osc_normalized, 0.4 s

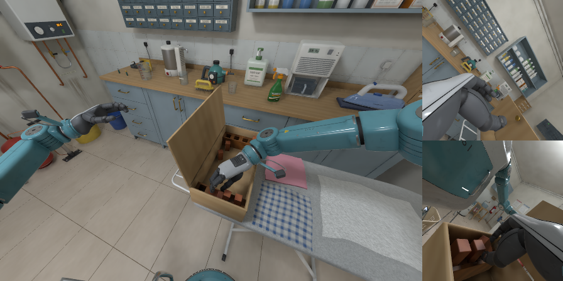R 367 8 973, -22 38 -90, -43 79 44, 14, tips 15 27 124, 15 68 125, 6 44 74. L 509 356 1147, -3 -99 13, -100 3 0, 47, tips 15 -16 124, 21 -78 126, 4 -78 125. Base. Head 6 43. Camera 141 8 1397, 73 7 -68, 10 -99 0

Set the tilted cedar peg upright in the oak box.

[-0.003, 0.007, -0.041, 0.000, 0.000, 0.000, 0.71, 0.000, 0.000, 0.000, 0.000, 0.000, 0.000, 0.000, 0.000, 0.000, 0.000, 0.000, 0.000, 0.000, 0.000, 0.000, 0.03, 0.000, 0.000, 0.000, 0.000, 0.000, 0.000, 0.000, 0.000, 0.000, 0.000, 0.000, 0.000, 0.000, 0.000]
